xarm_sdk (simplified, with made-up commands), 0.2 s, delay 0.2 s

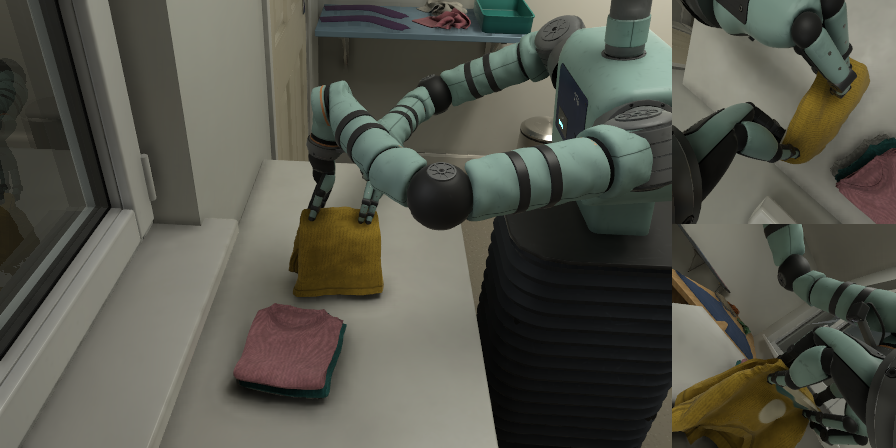R 465 140 947, 21 68 -70, -2 72 70, 4, tips 13 27 106, 18 42 106, 5 44 107. L 561 142 948, 24 66 -72, -2 74 67, 3, tips 13 -29 106, 16 -45 106, 3 -44 106. Base. Camera 451 1002 1542, 7 -81 -58, -100 -9 1
right.set_servo_cartesian([465.4, 139.7, 947.1, 135.1, 9.5, 172.5])
right.set_gripper_position(37)
right.move_thumb(12.8, 26.9, 106.0)
right.move_index(18.4, 42.3, 105.5)
right.move_middle(4.9, 43.7, 106.6)
left.set_servo_cartesian([561.2, 142.2, 948.2, 136.9, 11.1, 171.5])
left.set_gripper_position(27)
left.move_thumb(12.7, -29.4, 106.1)
left.move_index(16.1, -45.1, 106.0)
left.move_middle(2.7, -44.1, 105.9)
base.move(0.0, 0.0, 0.0)

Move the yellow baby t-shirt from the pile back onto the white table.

right.set_servo_cartesian([464.9, 111.0, 934.8, 134.1, 9.4, 172.4])
right.set_gripper_position(0)
right.move_thumb(15.0, 49.8, 98.0)
right.move_index(16.1, 28.5, 99.6)
right.move_middle(4.2, 35.2, 102.3)
left.set_servo_cartesian([561.0, 113.0, 935.9, 136.1, 11.0, 171.3])
left.set_gripper_position(0)
left.move_thumb(14.9, -53.6, 96.7)
left.move_index(16.3, -31.0, 100.3)
left.move_middle(3.4, -36.6, 101.9)
base.move(0.0, -0.1, 0.0)
